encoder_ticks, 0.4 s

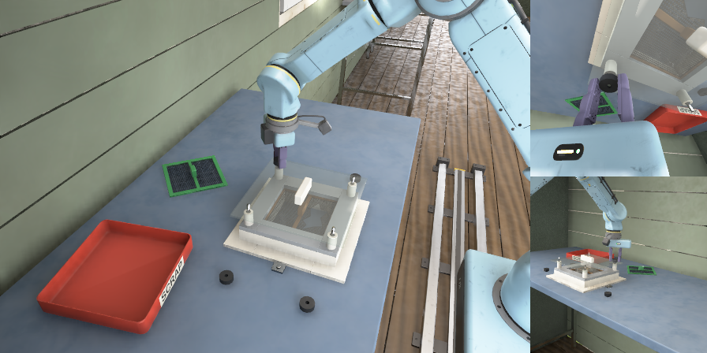R joints 30 42 21 94 -34 57 -53, 586 -149 98, -1 0 -100, -61 79 0, 26. Torso joints 489. Base. Camera 337 547 585, 31 -75 -58, -92 -38 0
2385,2521,2290,3118,1657,2693,1445,26,489,0,0,2048

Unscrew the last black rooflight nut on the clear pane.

2478,2548,2416,3119,1544,2726,924,0,489,0,0,2048
